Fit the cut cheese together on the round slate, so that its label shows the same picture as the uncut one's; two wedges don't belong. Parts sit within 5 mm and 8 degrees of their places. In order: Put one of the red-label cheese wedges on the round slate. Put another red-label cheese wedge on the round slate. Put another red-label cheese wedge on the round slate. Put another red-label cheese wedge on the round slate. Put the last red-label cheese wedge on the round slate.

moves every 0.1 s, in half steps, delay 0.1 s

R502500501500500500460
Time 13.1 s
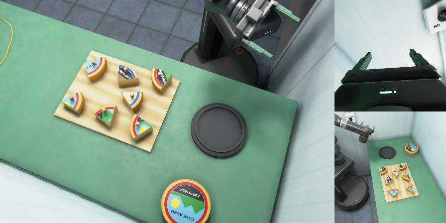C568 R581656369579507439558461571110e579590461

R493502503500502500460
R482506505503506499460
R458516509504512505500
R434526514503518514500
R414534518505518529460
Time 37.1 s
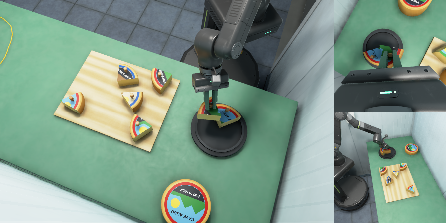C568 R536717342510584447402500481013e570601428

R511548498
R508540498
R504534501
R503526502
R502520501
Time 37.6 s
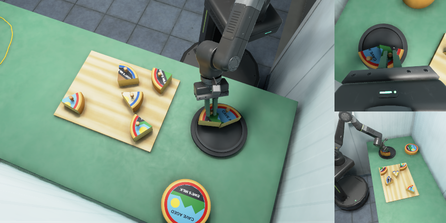C568 R539730341510584447402500481013e567606420

R502514501
R501510503
hold
R501498503
hold
hold
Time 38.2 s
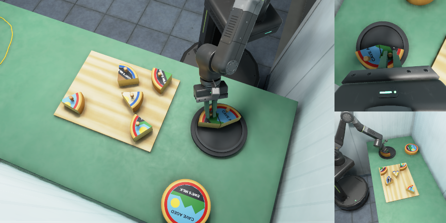C568 R539733341510584447402500482013e566608418

R502500501498500499519
hold
hold
hold
R501498503
hold
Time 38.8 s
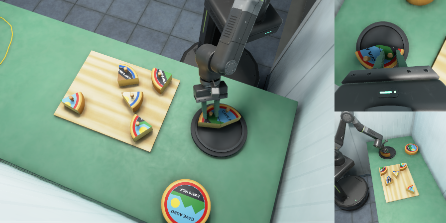C568 R539733341510584446402500482032e566608417

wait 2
R501486506
R501472510
R494454520
R485440533502502501500
R464444551502510501500
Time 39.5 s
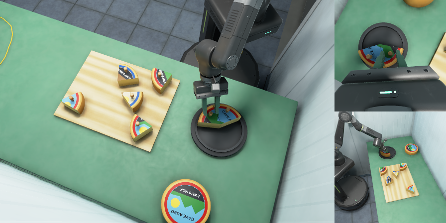C568 R538728343511584446402500482032e567605422

R445460567503518499500
R432480575504522501500
R428494577504522501500
R428498575504522501500
R426500576504524501500
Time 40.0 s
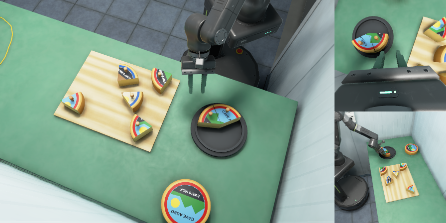C568 R523718361502585448400501497032e566598436

R426500576503524502500
R426500576503524502500
R431502572504522501500
R437502564504520501500
R449500553503514499500
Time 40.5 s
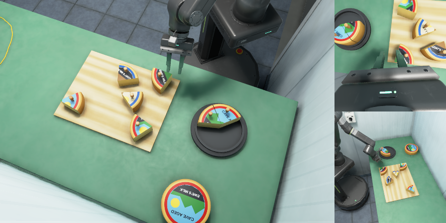C568 R502719381491587452402500519032e560597443

R461500541503508499500
R475500527502504501500
R486500515
R495498508
hold
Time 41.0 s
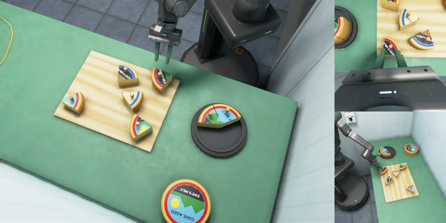C568 R492719391487588454404500527032e556598446

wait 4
R503500499
hold
hold
hold
R501508496500500500497
R499520487
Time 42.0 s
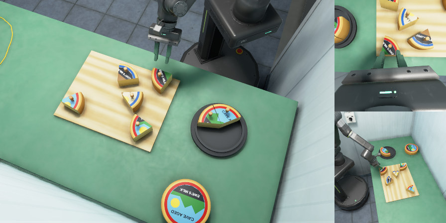C568 R492719391487588454404500527032e556598446

R495538478
R494550472
R494550472500502500497
R496542476
R498530484499500502497
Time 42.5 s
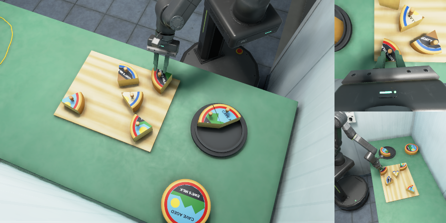C568 R491730386487588454404500527026e549603438

R498516492
R501506496
hold
hold
hold
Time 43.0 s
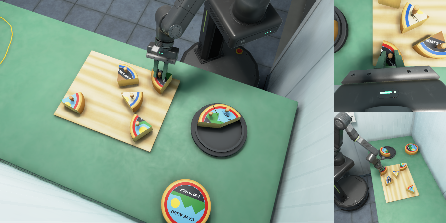C568 R490734383487588454404500527023e546606435

R502498501500500500497
hold
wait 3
R502500501500500500497
hold
R502498501500500500497
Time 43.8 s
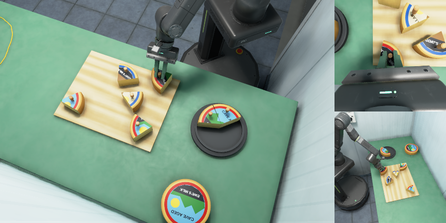C568 R490735383487588454404500527017e546606435

R502498501
R502498501500500500497
hold
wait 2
R502486501
R502470501
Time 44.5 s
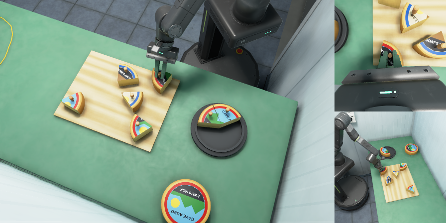C568 R490734383487588454404500527013e546606435

R502442501
R504418498
R514406485500498500500
R529410466500496500500
R546432444500492500500
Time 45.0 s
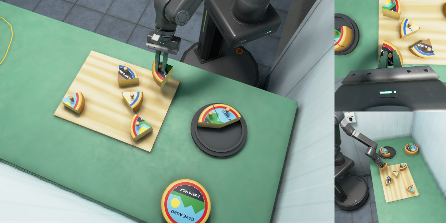C568 R493713379488588454403500526013e559598443

R560458427499488502500
R566480417499486502500
R569490416498486499500
R569496416498486499500
R569498416500486500500
